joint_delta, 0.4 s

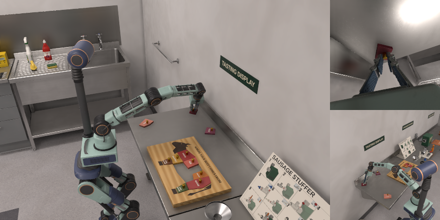R joints 1 60 30 46 6 68 -76, 694 276 39, 2 54 -84, -100 3 0, 15. Torso joints 266. Base. Camera 155 -1556 1142, 15 85 -50, 98 -19 -2

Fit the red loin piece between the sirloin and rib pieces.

R499497500493500509503493 B500500500
